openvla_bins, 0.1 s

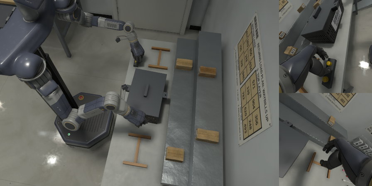R -9 142 1151, 1 45 89, 97 23 -12, 33, tips 14 23 125, 24 71 125, 6 70 125, -10 40 66, -21 39 60. L -24 -239 1554, 0 47 88, -51 -76 41, 32, tips 15 -23 124, 24 -70 125, 6 -71 125, -10 -40 67, -22 -39 60. Base. Camera 1312, 0 -47 -88

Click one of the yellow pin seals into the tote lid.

128 128 128 128 128 128 87 128 128 128 128 128 128 128 128 128 128 128 128 128 128 128 128 129 131 128 128 128 85 128 128 128 128 128 128 128 128 128 128 128 128 128 128 128 128 128 128
